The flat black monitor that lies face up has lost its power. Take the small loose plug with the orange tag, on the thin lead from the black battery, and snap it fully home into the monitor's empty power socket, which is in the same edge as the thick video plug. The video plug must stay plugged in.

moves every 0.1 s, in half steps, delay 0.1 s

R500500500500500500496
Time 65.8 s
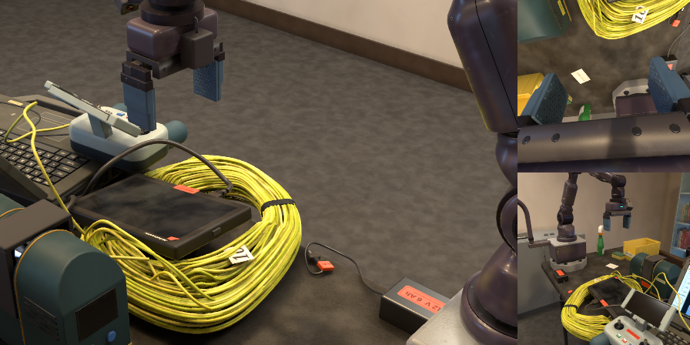C531 R477608468500600500565500576094e541540434

R510510505498502500500
R523526510496506500493
R539544518492510499500
R552560525488514499493
R559568530486516499500
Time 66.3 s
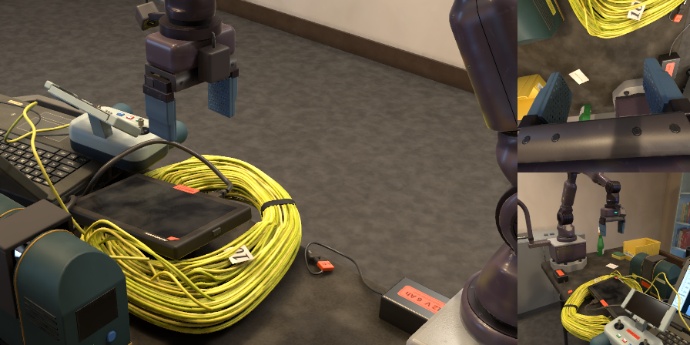C531 R483616471500600495569503572076e542539435

R561570530486514499494
R562570528488514499500
R562570528488516497493
R559568530486516497500
R559568530486516499493
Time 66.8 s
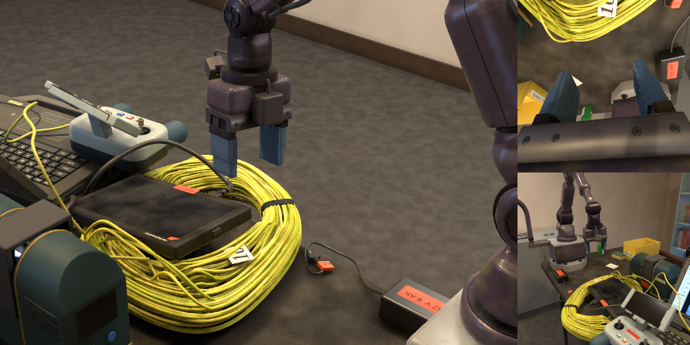C531 R500635480501598483579510560063e542542443

R562568528488514499500
R562570528488514499496
R552560525490514499500
R540546520492512499500
R527528513494506497500
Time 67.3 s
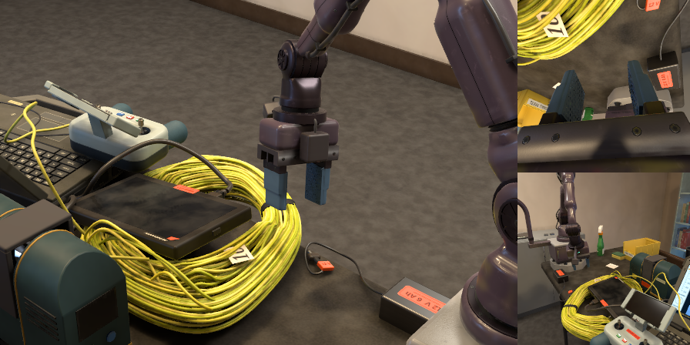C531 R515653487498596472587516547052e541549456

R511512507
R502502502500500500500
hold
hold
hold
R511522507500502500493
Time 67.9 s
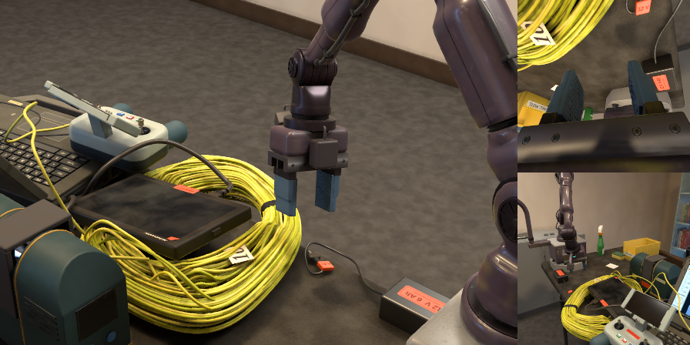C531 R518655488498595470588516545052e541552460

R527548513500502498482
R539566518
R541572518502500498500
R531568513
R519556510
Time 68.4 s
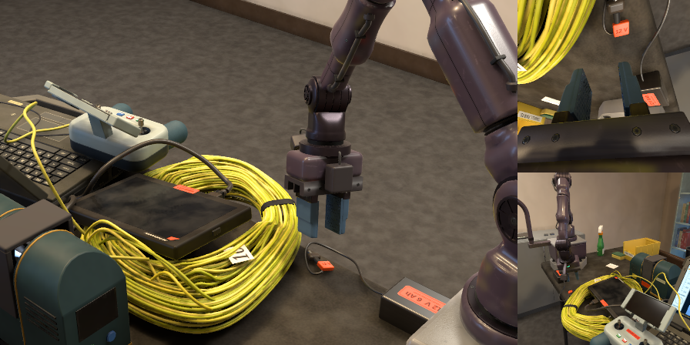C531 R525668492499595470588515545034e541559468

R510540505
R504528502
R502514500
hold
hold
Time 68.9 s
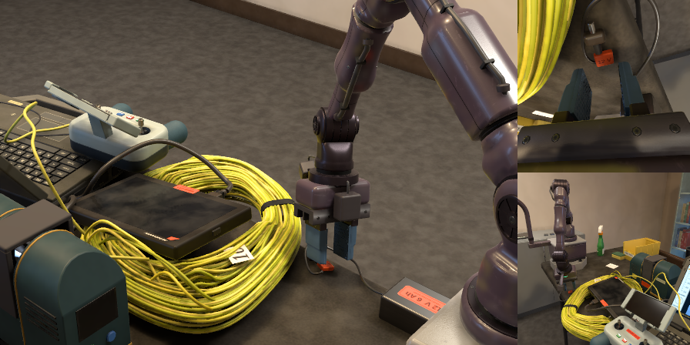C531 R528679493499596471588514545034e540566473

hold
R500508500500502502494
R500518502498502504500
R500520502
R500516500
R500510500
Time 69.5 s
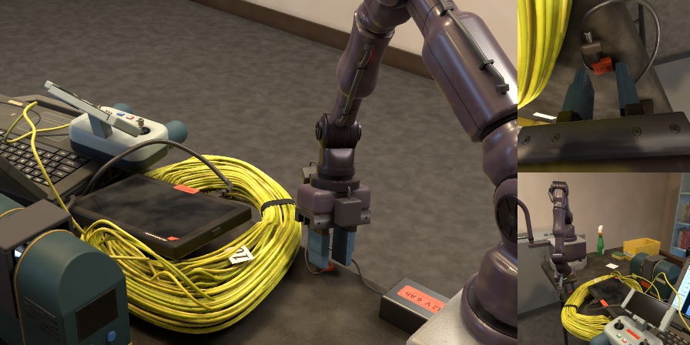C531 R528681493498595470588516544028e541569475

R500506500
hold
hold
R500500498500500500472
hold
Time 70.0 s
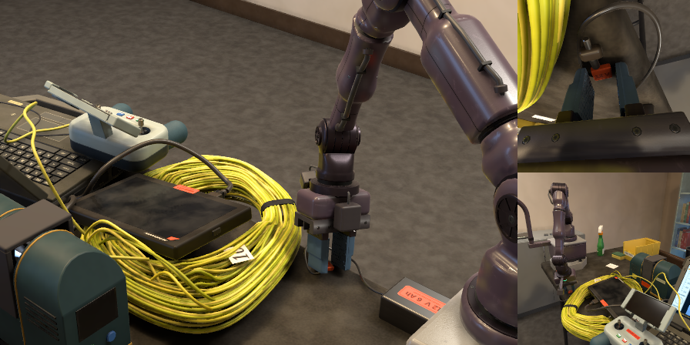C531 R528683493498595470588516544028e541570476

R500500500
hold
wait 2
R500488500
R500472502502496500500
R495450508506484501500
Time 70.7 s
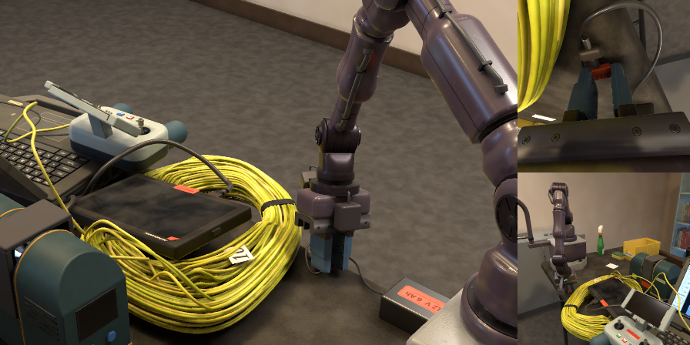C531 R528682493498595470588516544019e541569476

R491434513508472501500
R484432519510466501500
R481440526510464501500
R475452534512464499500
R468462539512466499500
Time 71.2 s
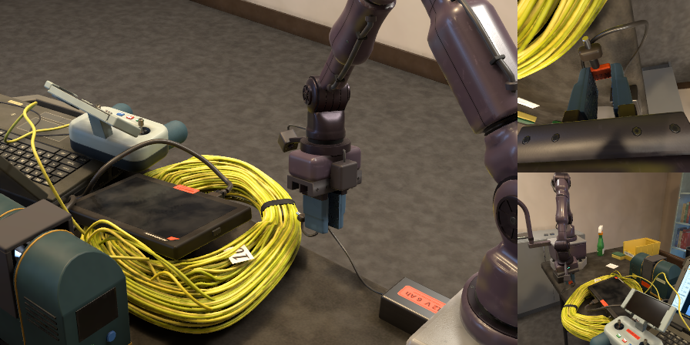C531 R524666497503597477574513566019e541559467

R464468545512464501500
R463474547512464501500
R461482549512464501500
R459486548512464501500
R459492548512466501500
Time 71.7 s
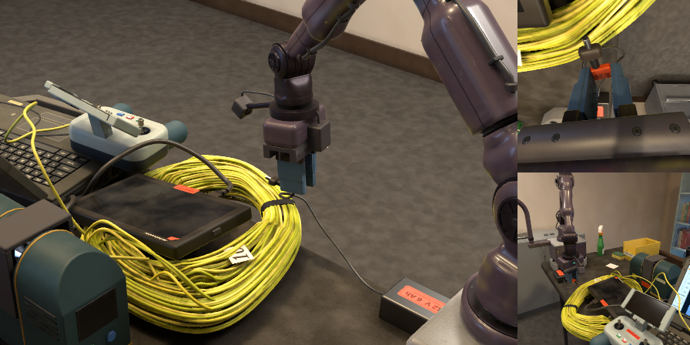C531 R515658509508599490548504588019e538559466

R461498547512466501500
R461502547512464501500
R461504547512466501500
R468504539512472501500
R477502528508480501500
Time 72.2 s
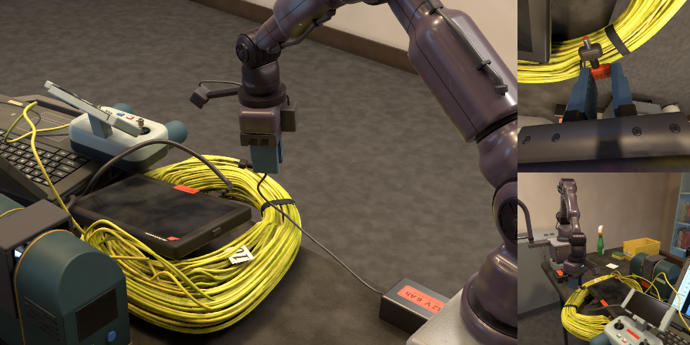C531 R504657522509600504516495598019e534566469

R486500517504488500500
hold
R500500500502500502500
hold
hold
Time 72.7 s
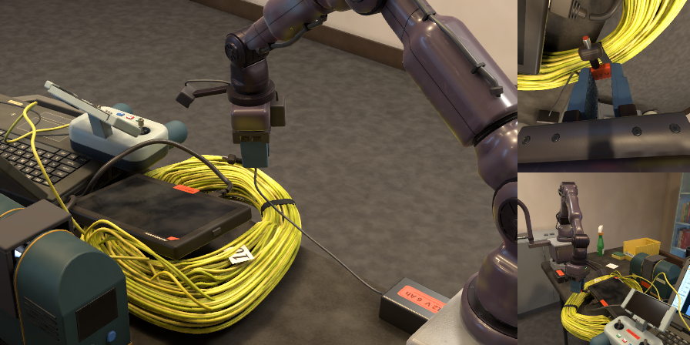C531 R501658526508599509506491599019e533568470

R500502500504492500500
R500506500508480499500
R500508500510472499500
R500508500510470501500
R500508498510470501500
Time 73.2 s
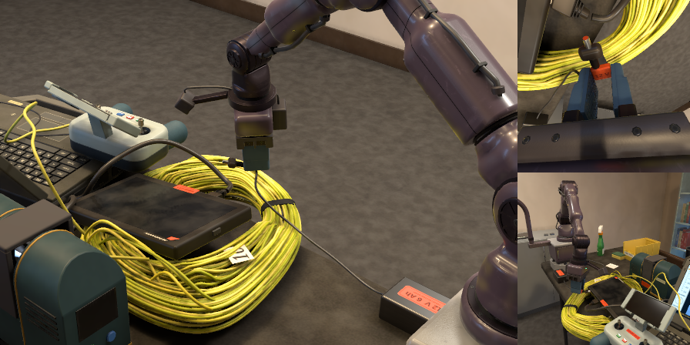C531 R501659526506599515494486599019e533567469

R500510498512468501500
R500510498512468501500
R500510498512468499500
R500508498512468499500
R498510498512468501500
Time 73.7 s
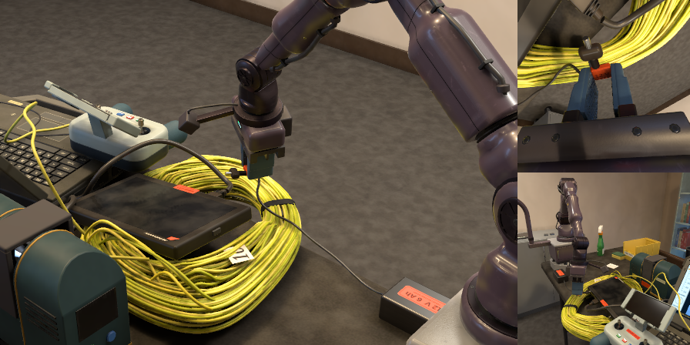C531 R501661526500597526465475590019e534564468

R498512498512468501500
R498512496510468499500
R498514496510468499500
R497518494512470501500
R499516494510476501500
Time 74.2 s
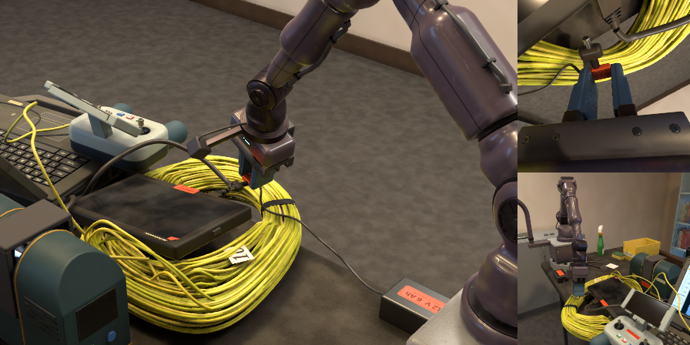C531 R500665525490593535439467572019e535563468

R499512494506482501500
hold
hold
hold
R494504503500500500500
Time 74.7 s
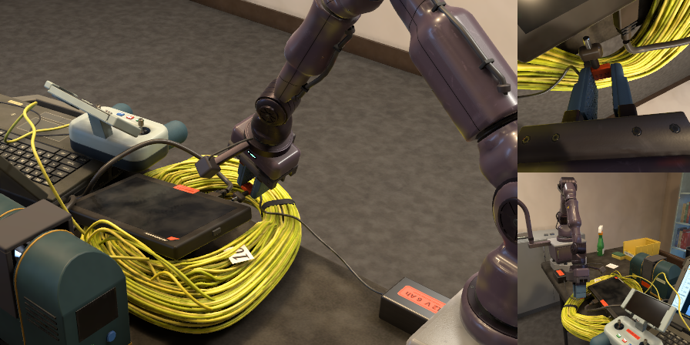C531 R500667524484591538431463561019e535564468

R489508505
R487508507
R487508507502500502500
R487508505
R490506503
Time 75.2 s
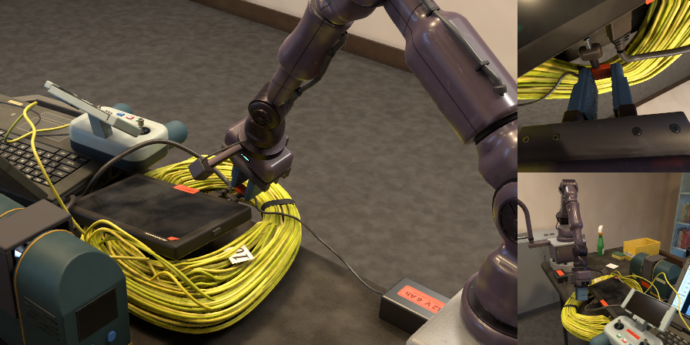C531 R497669525484591538431462561019e533566469

R494502499
R496500496500498500500
R494498495
R495500493
R493498491
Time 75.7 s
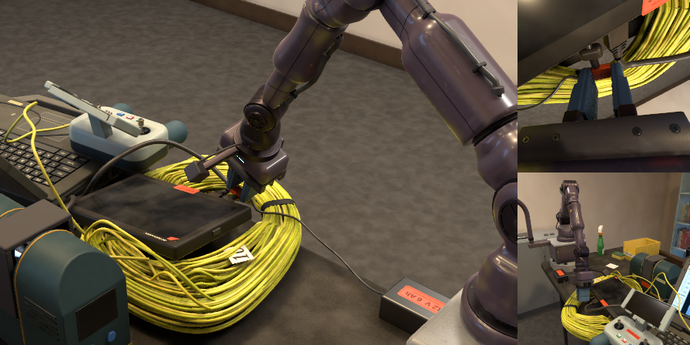C531 R496670525484591538430462561019e532567468

R493498491
R491498491
R491498491
R491498491
R491498493
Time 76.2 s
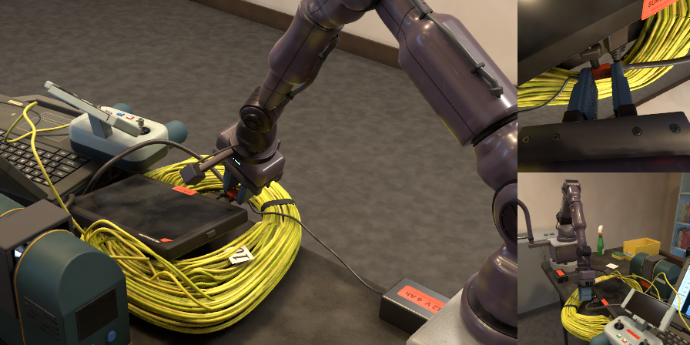C531 R494669523484591538430462560019e530566467

R494500495
hold
hold
R494498495500502502500
R491498491500504502500
R491498491500504500500
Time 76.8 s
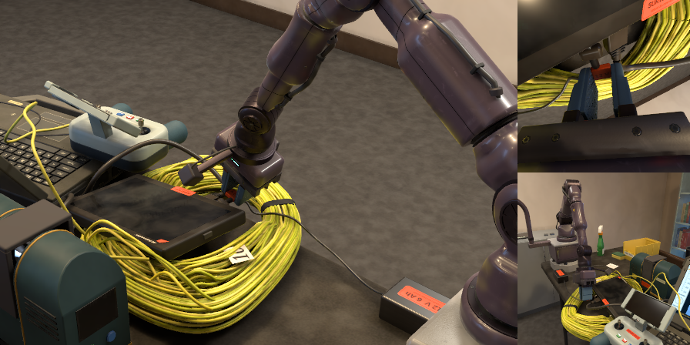C531 R494669522484591538431462561019e530566466

R487498489500504500500
R487498487500504502500
R485500485498504504500
R485500485
R487498489498502502500
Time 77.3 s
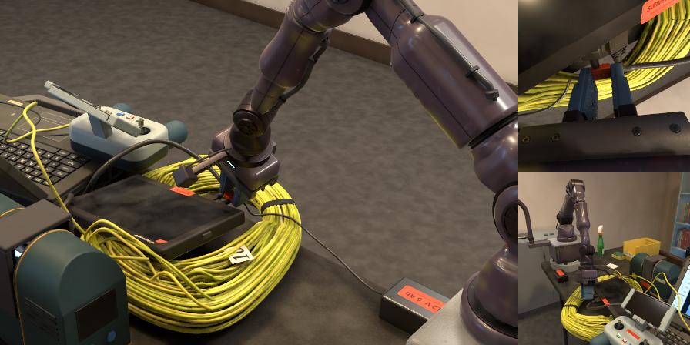C531 R493669521486591540433462564019e527566463

hold
hold
R489500493
R490500495
R494500497
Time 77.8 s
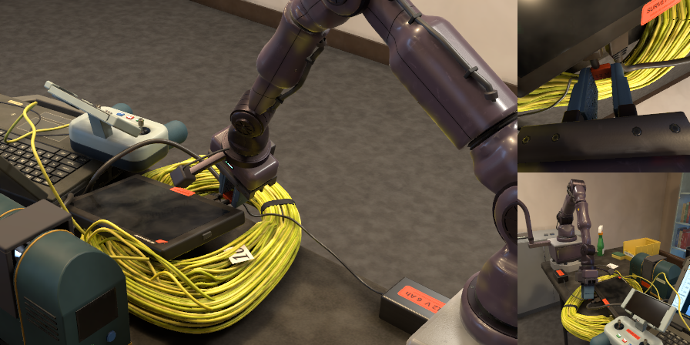C531 R493669520488591540434462565019e526566463

R496500500
R498500502
R500500502
hold
hold
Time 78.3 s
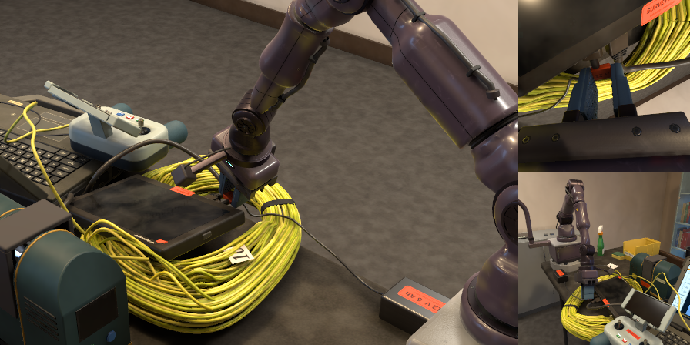C531 R493669520486591539434462565019e527566464

hold
R500498502500500500511
R498498500
hold
hold
R502492496
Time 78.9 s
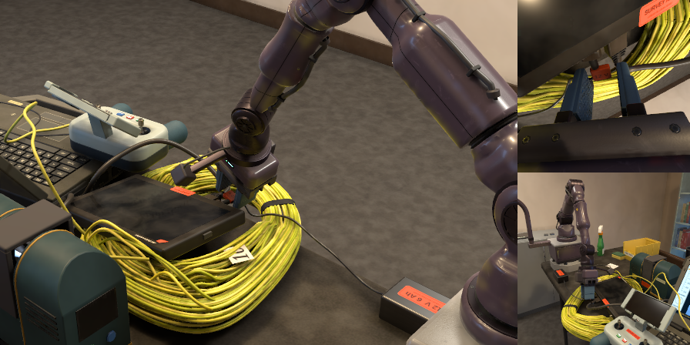C531 R493669520486591539434462565030e527566464

R505482492
R505466484
R510452481496500500526
R518440482484500495500
R525432486475500490540
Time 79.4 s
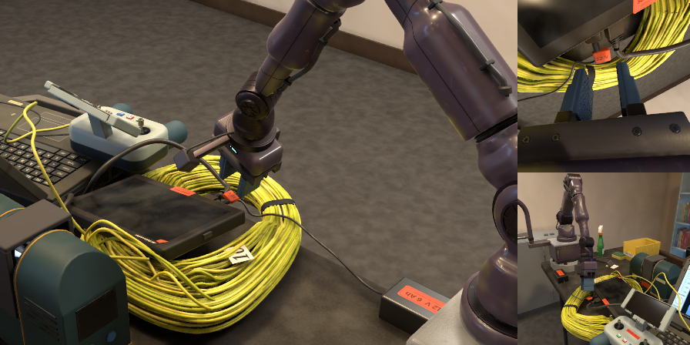C531 R494662517486591538434463565030e531560461

R527430488469500489531
R527436488467500489524
R521448490473500491500
R515462493480500494500
R508480497488500497500
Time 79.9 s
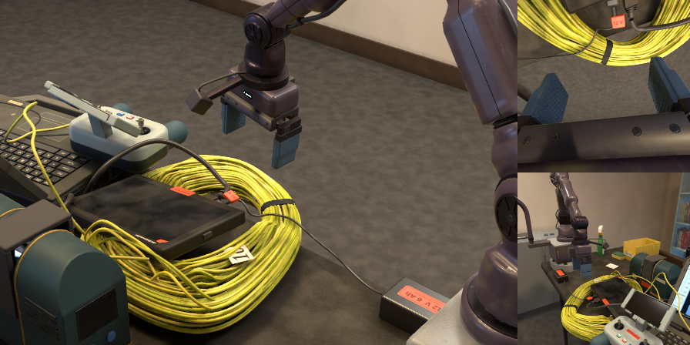C531 R501644514496599512431488572094e546553464

hold
hold
hold
hold
hold
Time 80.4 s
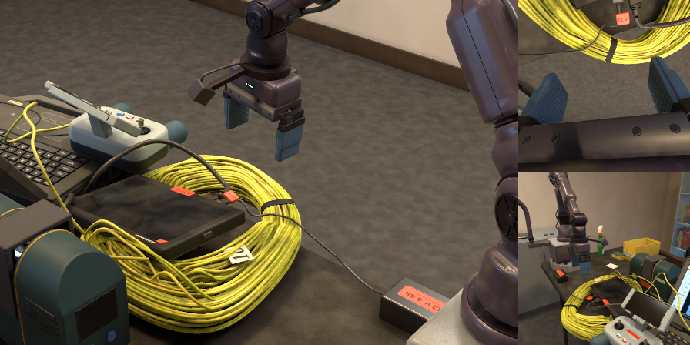C531 R502642514497600509431491572094e548552464

hold
hold
hold
hold
hold
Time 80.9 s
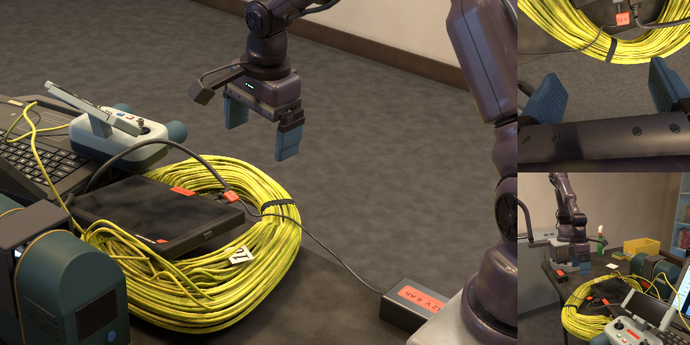C531 R502642514497600509431491572094e548553464

done
